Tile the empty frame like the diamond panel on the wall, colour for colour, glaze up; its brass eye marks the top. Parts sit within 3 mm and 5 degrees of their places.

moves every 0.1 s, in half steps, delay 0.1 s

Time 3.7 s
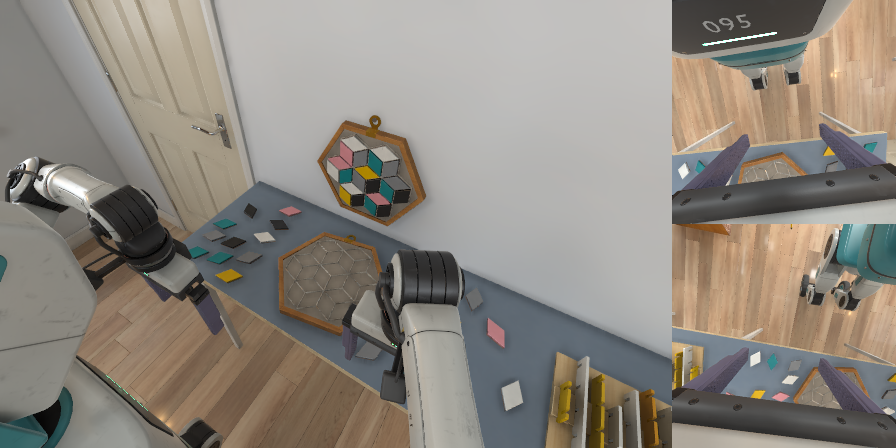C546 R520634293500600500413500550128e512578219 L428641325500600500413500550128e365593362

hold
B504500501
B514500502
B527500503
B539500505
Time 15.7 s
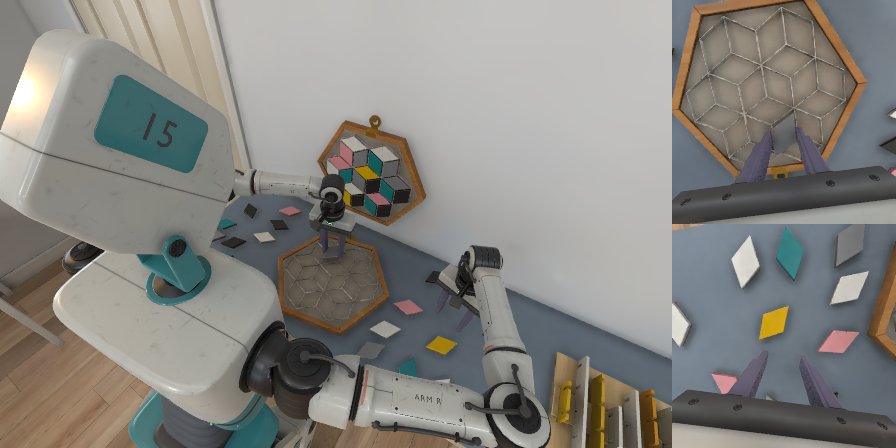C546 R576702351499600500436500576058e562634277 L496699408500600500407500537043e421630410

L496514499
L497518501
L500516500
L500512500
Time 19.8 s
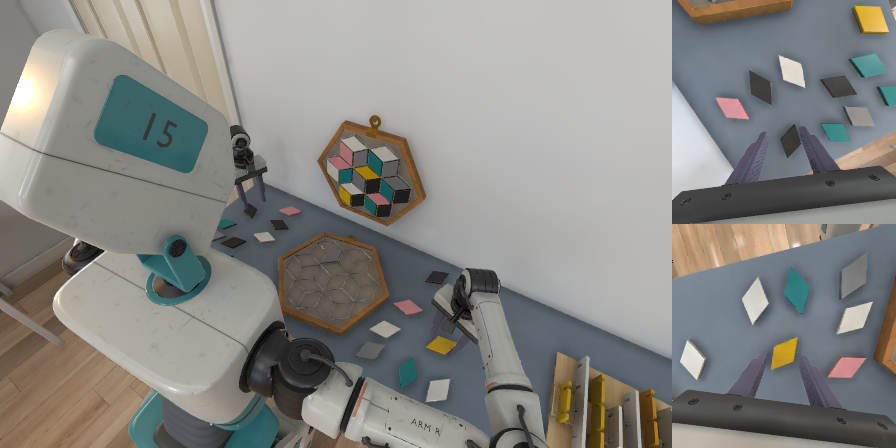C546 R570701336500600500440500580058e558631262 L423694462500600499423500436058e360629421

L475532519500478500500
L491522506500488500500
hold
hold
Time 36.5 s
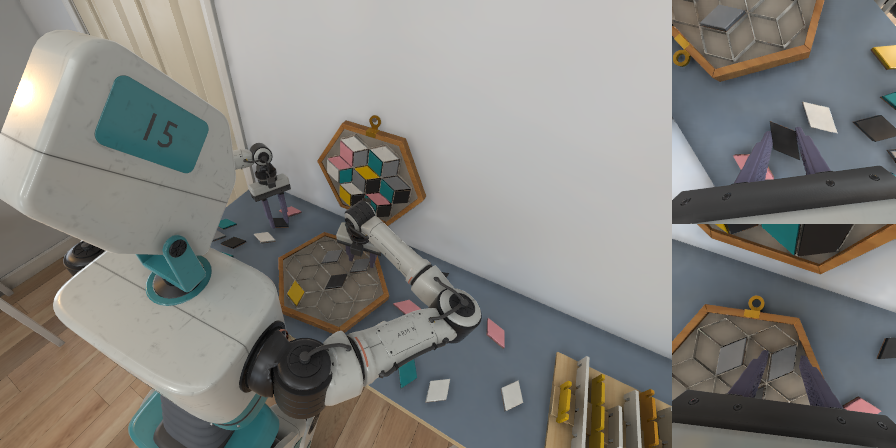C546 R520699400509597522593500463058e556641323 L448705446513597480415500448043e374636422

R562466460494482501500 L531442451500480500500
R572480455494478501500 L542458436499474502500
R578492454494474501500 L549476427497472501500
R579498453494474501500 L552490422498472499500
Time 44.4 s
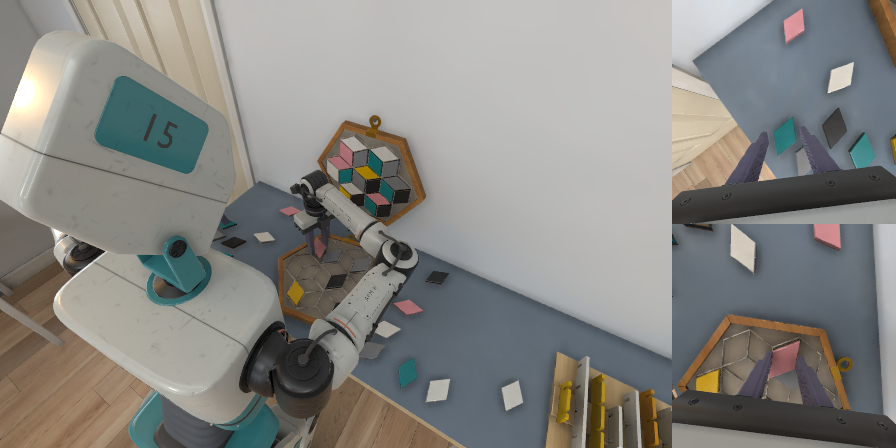C546 R484699412500600500578500562043e531639353 L398700450521597512549500413058e322630399

R503518499 L502534504
R503516499 L502530501
R500512500 L500520500
R500508500 L500510500
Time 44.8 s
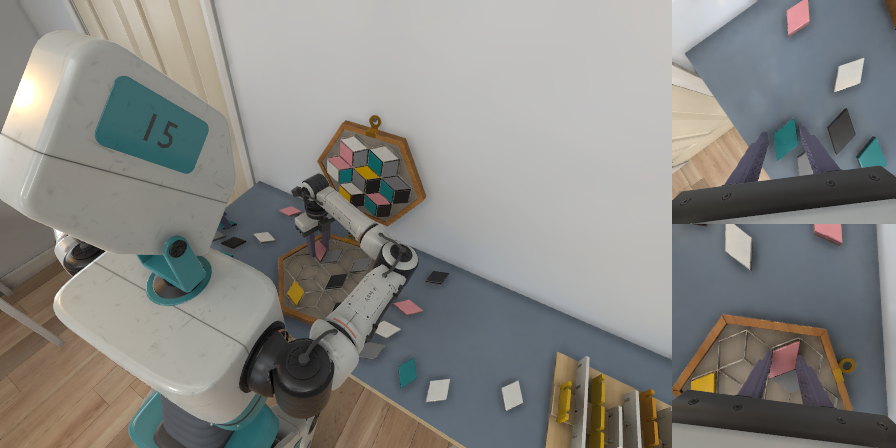C546 R485702412500600500579500561043e531641353 L398707450521597512550500413058e323632400

hold
hold
R500500500500500500515 L500500500500500500483
hold
hold
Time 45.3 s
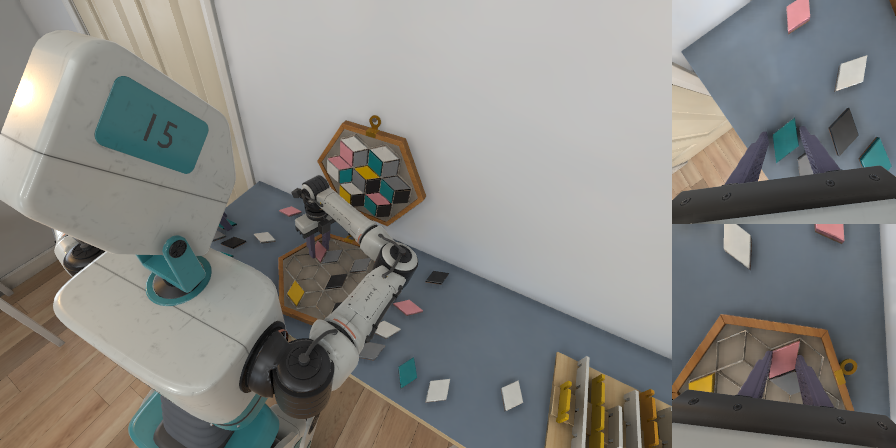C546 R485703412500600500579500561043e531642353 L398708450521597512550500413058e323632400

hold
hold
hold
R500496500 L500496500500500500490
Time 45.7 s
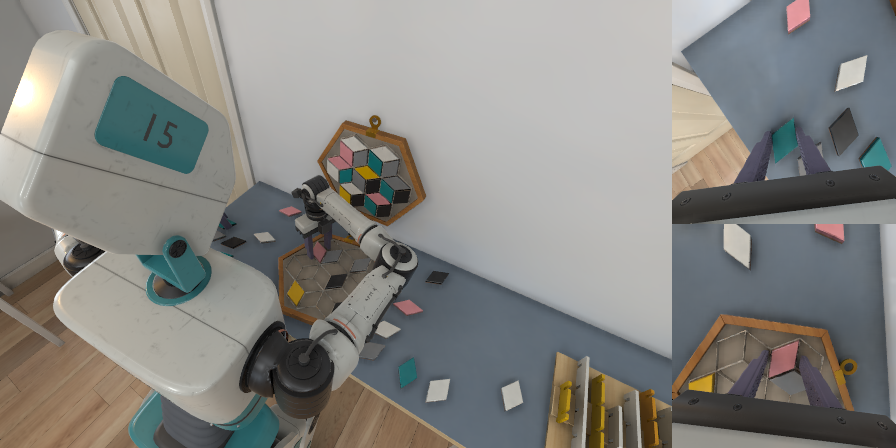C546 R485703412500600500579500561058e531642353 L398708450521597512550500413043e323632400

R501482498 L501482498
R505466493500502500500 L504464498500502500500
R522456469500508500500 L520444492500508500500
R542454444500514500500 L540432481499516502500
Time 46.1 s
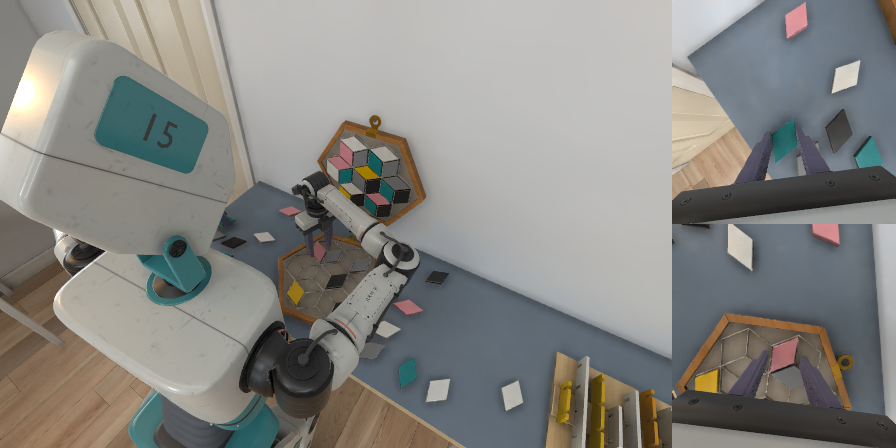C546 R486698411500600500580500560058e532640353 L399703450521597512549500413043e322632399

R557468425500518500500e535492473 L567442471499526502500e533478530
R562484414497522501500e566500429 L587462463500532500500
R565496409499526502500 L593480460500534500500
R565500409499526502500 L598492456500534500500
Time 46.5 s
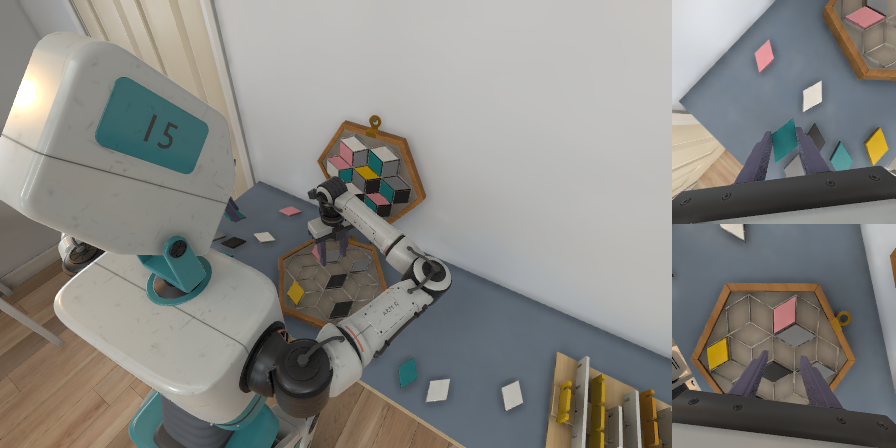C546 R498692394500600501588500548058e545638341 L415692443523597507530500405043e329627406

R565502409497526501500 L598500456500534500500
R565500409497526501500 L596502457499534497500
R565500409497526501500 L596500457499534497500
R565502409498526499500 L598498456500534500500
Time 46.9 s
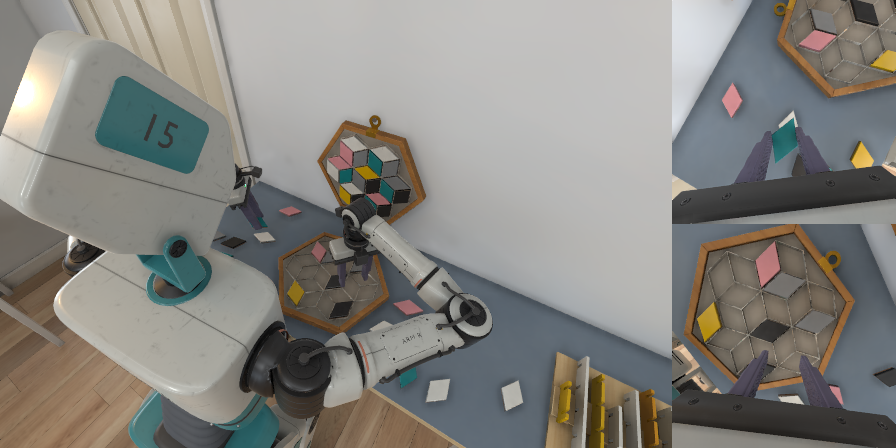C546 R513692374500600501596500529058e558638319 L436692433524597501504500400043e345627415

R567502410498526499500 L597500458500532500500
R567502410497526501500 L596500457501532498500e588494520
R564500411497526501500 L596500457499534497500
R564500411500526500500 L597498458501534498500
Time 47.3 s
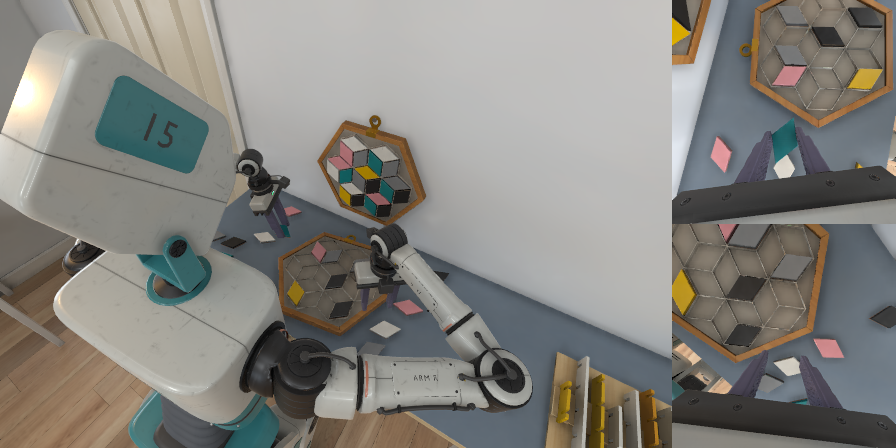C546 R528692354500600500600500509058e563636292 L458691424523597495478500403043e365626422

R564500411500526500500 L597500458501534498500
R565500409497526501500 L596498457501534498500
R564500411498526499500 L596500457500534500500
R564500411498526499500 L595500458500532500500
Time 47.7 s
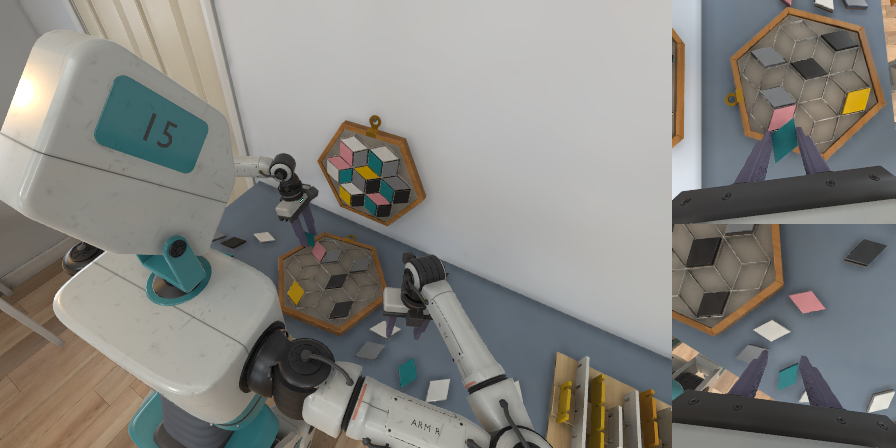C546 R542692334500600500599500489058e558630263 L480691414521597489453500412043e388627422

R564504411498526499500e445478408 L595504458501532498500
R564512415500524500500e443480424 L592508459499534497500
R555526428500524500500e450480439 L583516465499532497500
R543536442498524499500 L565524472501530498500
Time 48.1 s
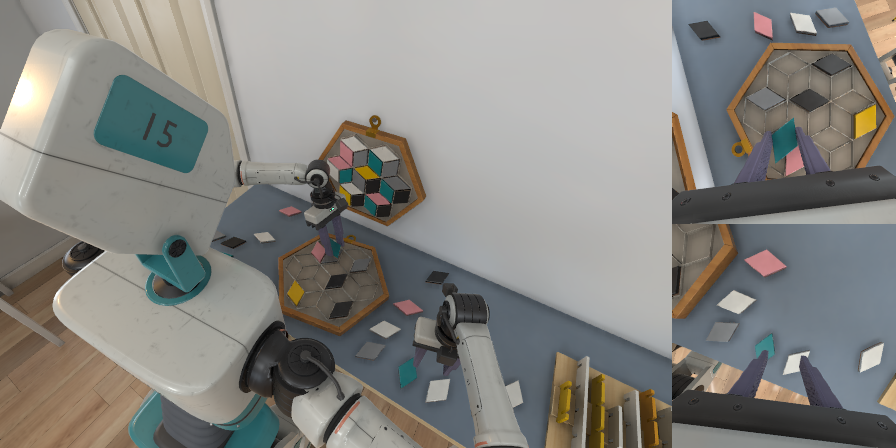C546 R556694315500600501595500470058e546624242 L501693405517597483431499427043e411628415

R526532467498518499500 L539528483501522498500
R509524487500510500500 L516522494501512498500
R502514497 L504512501501506498500
hold
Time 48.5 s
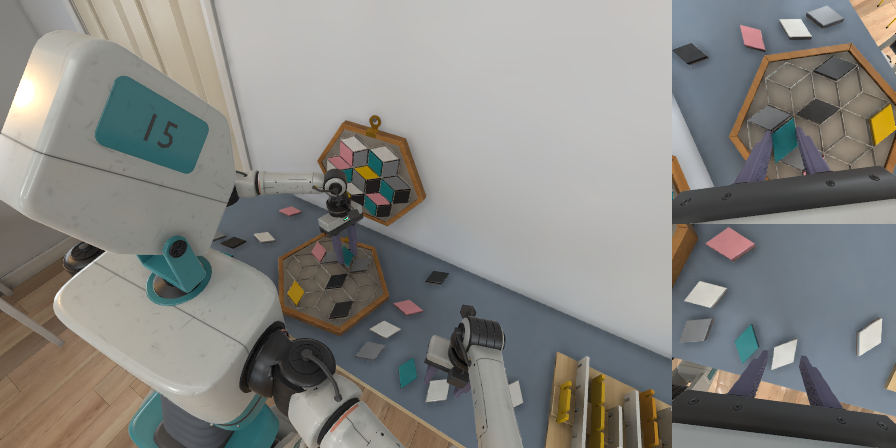C546 R561700309500600500591501459058e541622237 L508698402515597481422500438043e423632408

hold
hold
hold
R497512501 L500506500
R497526498 L501514498
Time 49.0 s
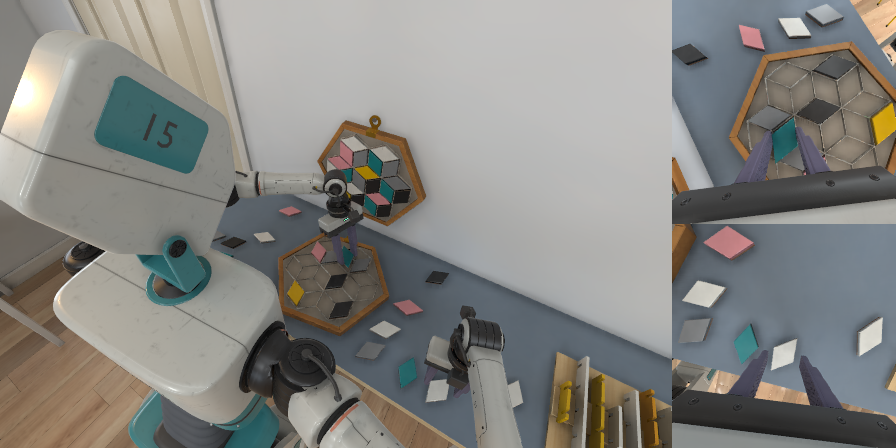C546 R561701309500600500591500459058e541622237 L508698402515597481421500438043e423632408

R498530499 L502518497
R500528500 L501516498
R500518500 L500512500
R500510500
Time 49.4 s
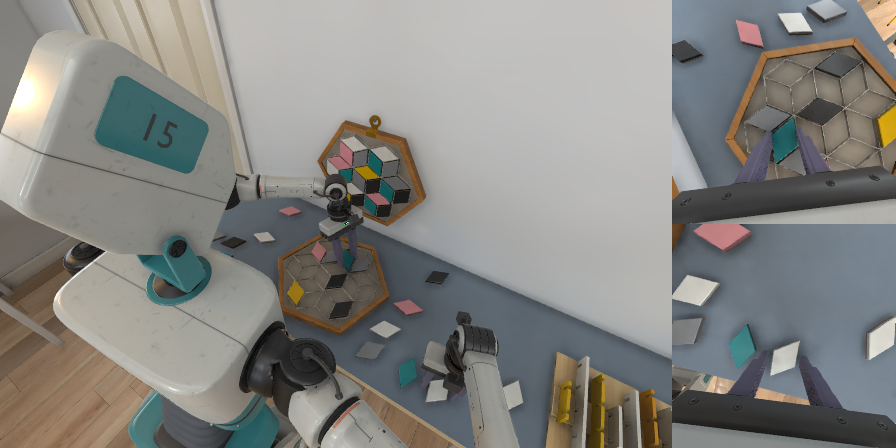C546 R561707308500600500591500459058e542622238 L508702401515597481421500438043e424634408

L500502500
hold
R500500500498500499483 L500500500500500500515
hold
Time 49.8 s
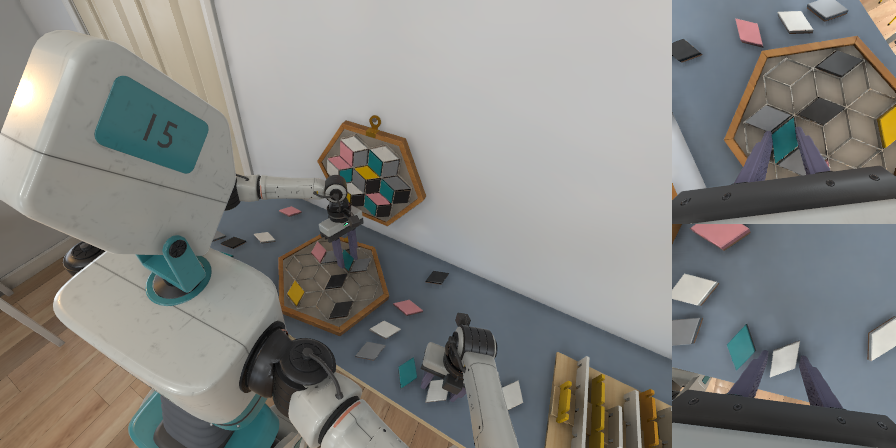C546 R561708308500600500591500459058e542622238 L508703401515597481421500438043e423634408

R500500500500500500500
hold
hold
hold
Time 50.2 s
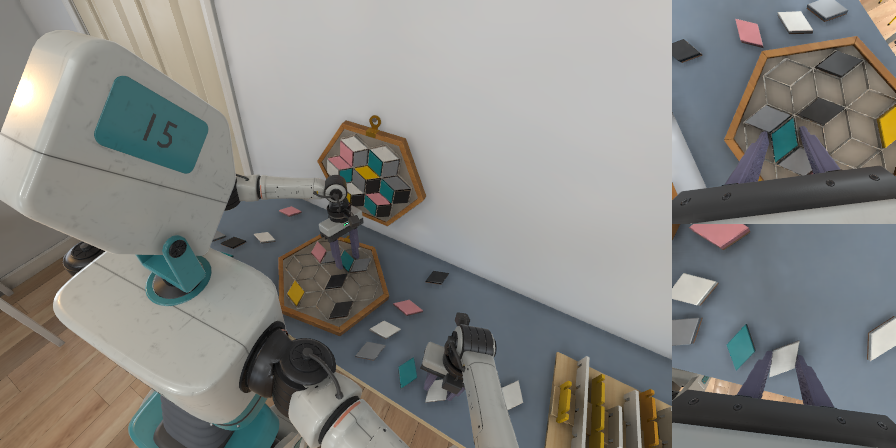C546 R561708308500600500591500459043e542622238 L508702401515597481421500438058e423634408

R500496500500500500490 L500498500
R500484500 L500486500
R498470503 L494470501
R493452514500506500500 L472458505502494501500
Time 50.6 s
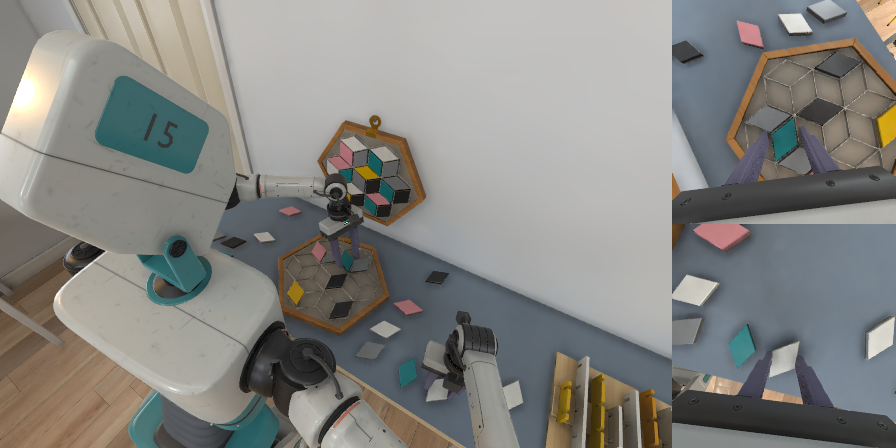C546 R561706308500600500591500459043e542621238 L508700401515597481421500438058e423634408

R487438530500512500500 L447454507502486501500
R478446553500516500500 L425466509503478502500
R471462570500520500500 L414482511502474504500
R467480579500522500500 L409494512501472506500
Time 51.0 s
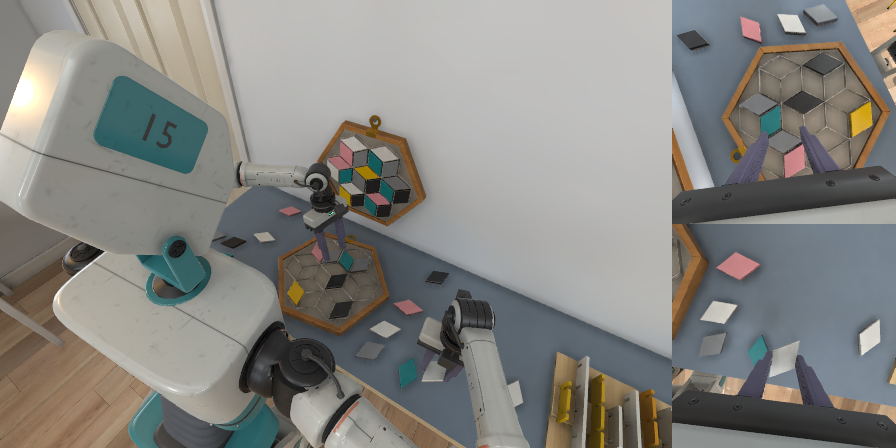C546 R557694317500600500587500450043e545623241 L495692403516598485430501429058e412628415

R465490583500522500500 L406498513501472506500e410482528
R465496583500522500500 L404500512501472506500
R465500583502522501500 L404502512501470506500
R465500583502522501500 L406504513503470507500
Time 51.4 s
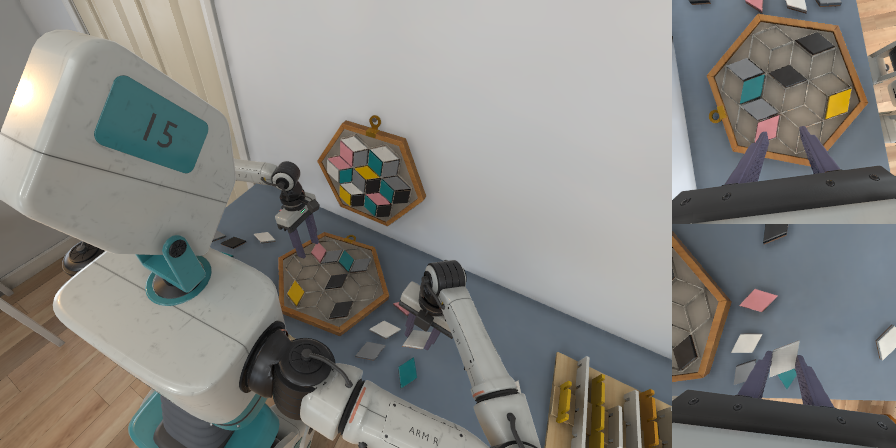C546 R549692335500600499577499436043e556629259 L475691405516598490447501415058e392625421

R465500583500522500500 L406502513503472507500
R465500583500522500500e520518597 L406500513501472506500
R466500584501522498500e512512598 L406500510501472506500
R466500584501522498500e507510592 L406502510500472507500
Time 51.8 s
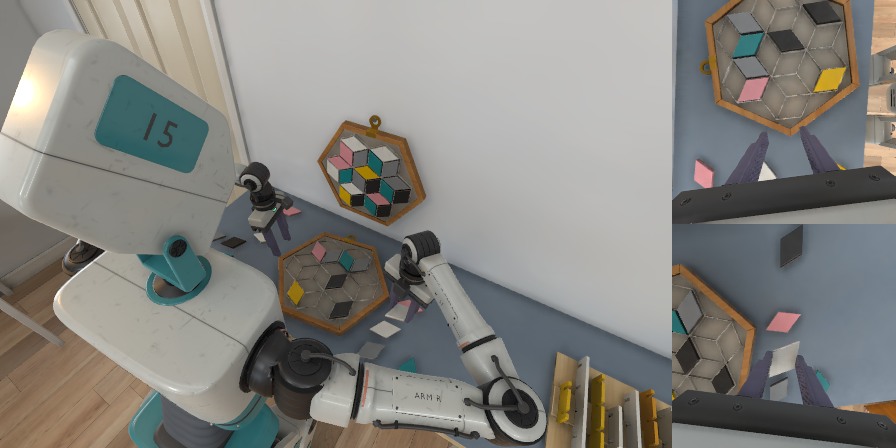C546 R541692354500600499565499424043e562635280 L454692408515599496468501405058e372623422

R466500581502522501500e499512589 L407502511500472507500
R465500583502522501500 L407500511501472506500
R465500583501522498500 L406500510501472506500
R465498583501522498500 L404502512498472506500
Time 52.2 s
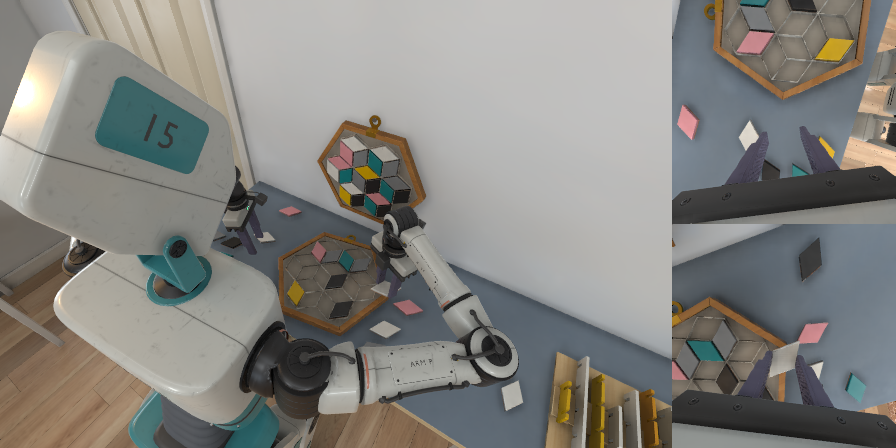C546 R533692372500600499551500414043e562637302 L433692410511599500489501401058e353623418

R465500583503522499500 L406502513498472506500
R465502583502522501500 L407500511498472506500
R466500581500522500500 L406500510500470507500e424500448
R466502581501520498500 L406500510500470507500
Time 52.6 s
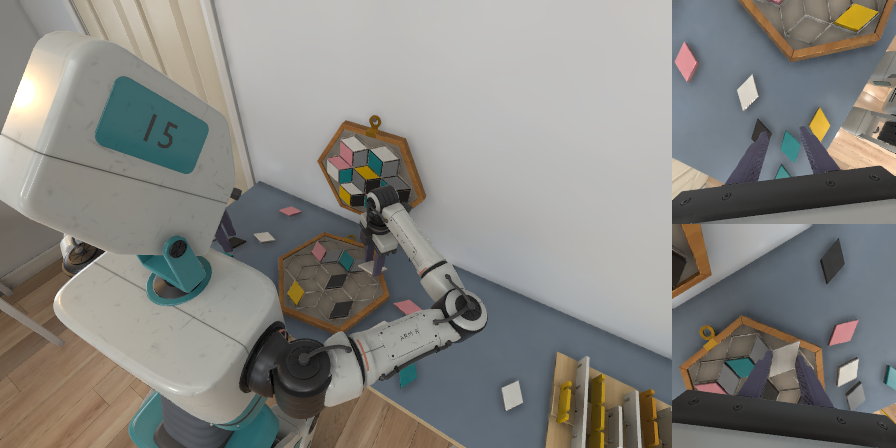C546 R525692391500600499535499406043e556639322 L412692413508600501511500401058e334625409

R466508581503520499500 L407502508498472506500
R470516572503522499500 L408508509498472506500
R477522557503520499500 L411516509498472506500
R486522534503514499500 L425528506498472506500
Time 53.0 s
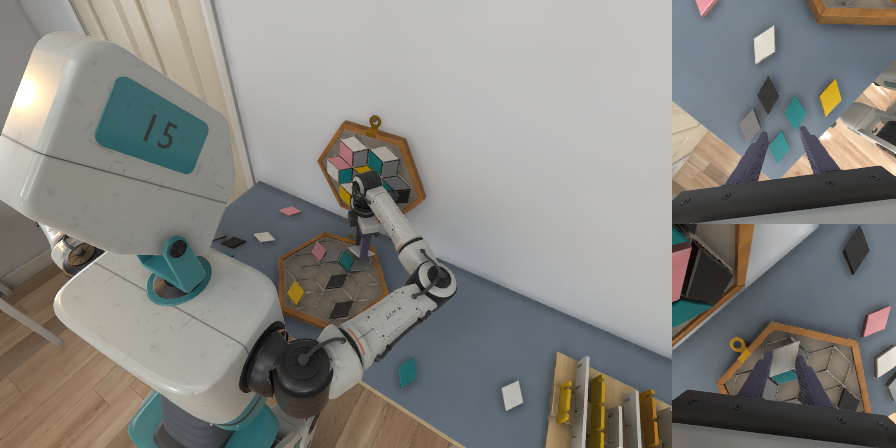C546 R518695407500600499519499402043e547639338 L391693415504600501533500406058e318628394

R494518515502508501500 L442536506498474506500
R499510504500504500500 L466532503499482504500
L487522501499490502500
R501500498 L497512501499494502500
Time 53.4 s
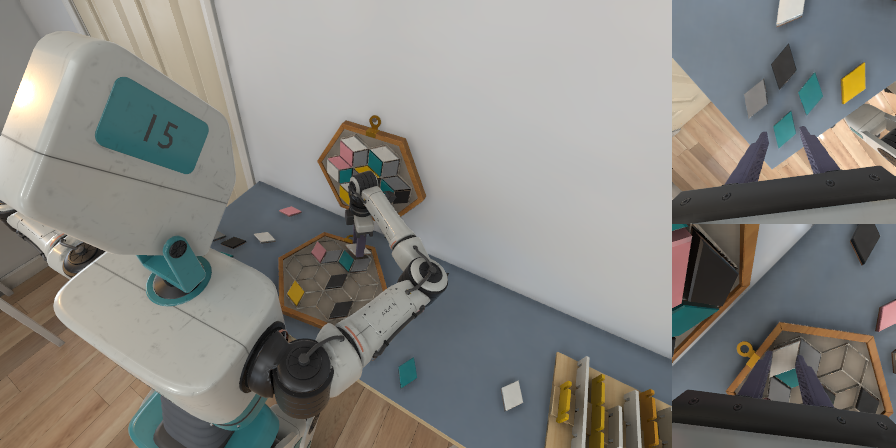C546 R517698411500600500514500401043e544640341 L380700416501600500548500412058e311630385

hold
hold
hold
hold
R501506498 L502514501500494500500
